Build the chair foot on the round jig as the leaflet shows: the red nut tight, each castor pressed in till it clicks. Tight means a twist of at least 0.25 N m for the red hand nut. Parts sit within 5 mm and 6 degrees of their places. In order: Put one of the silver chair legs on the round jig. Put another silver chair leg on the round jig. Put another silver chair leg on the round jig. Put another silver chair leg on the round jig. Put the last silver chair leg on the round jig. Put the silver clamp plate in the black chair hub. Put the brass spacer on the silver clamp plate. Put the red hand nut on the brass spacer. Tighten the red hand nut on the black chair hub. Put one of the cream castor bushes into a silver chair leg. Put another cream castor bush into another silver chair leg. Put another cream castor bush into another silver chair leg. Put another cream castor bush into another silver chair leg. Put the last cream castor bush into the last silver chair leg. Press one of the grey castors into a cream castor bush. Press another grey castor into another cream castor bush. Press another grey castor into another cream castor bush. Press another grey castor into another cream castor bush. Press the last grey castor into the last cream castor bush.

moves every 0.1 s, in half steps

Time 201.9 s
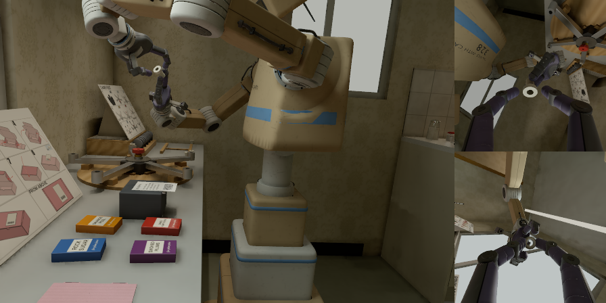C511 R451493477515444419512420558011t500486646i500514646e482531579 L448488470529536589411544512035t500526646i500474646e488465385

hold
Lt500494500i500505500
Lt500488500i500511500
Lt500497500i500502500
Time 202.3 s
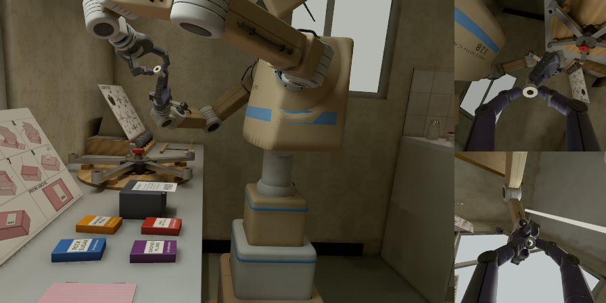C511 R451493477515444419512420558011t500486646i500514646e482531579 L448488470529536589411543512022t500519646i500480647e488465385

Lt500496498i500507498
Lt500493497i500511496
Lt500490497i500514496
hold
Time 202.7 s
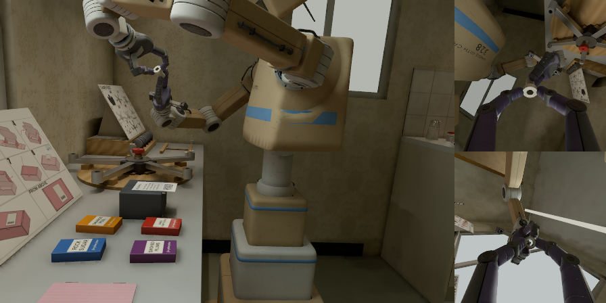C511 R451493477515444419512420558011t500486646i500513646e482531579 L448488470529536589411543512019t500518645i500482646e488465385

hold
hold
Rt500506498i500491496
Rt500502499i500497499
Rt500499500i500501500
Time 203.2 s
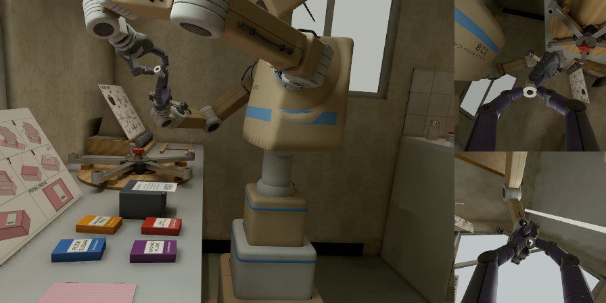C511 R451493477515444419512420558011t500486646i500514646e482531579 L448488470529536589411543512019t500517645i500482646e488465385

Rt500497500i500503500
Rt500495500i500505500
Rt500491500i500509500
Rt500494500i500507500
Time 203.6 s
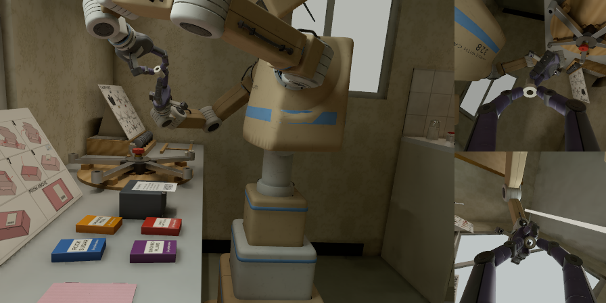C511 R451493477515444419512420558023t500480646i500519646e482531579 L448488470529536589411543512019t500517645i500482646e488465385

hold
R501500505
R496516530
R496532551503498502500
